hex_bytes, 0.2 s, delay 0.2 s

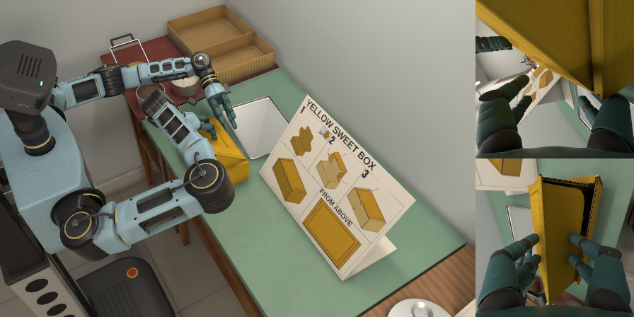R -103 925 871, 46 85 25, -75 53 -41, 44, tips 19 -30 131, 19 30 131, -19 30 131, -19 -30 131. L -32 956 978, 40 39 -83, 4 90 44, 75, tips 19 46 131, 19 -45 131, -19 -45 131, -19 46 131. Base. Camera 1065, 0 76 65, 100 0 0

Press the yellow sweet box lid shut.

7F983181D7A37F88019C480080080080080080080080080080080980C800800800800800800538800800800800800800800800800800800800800800800
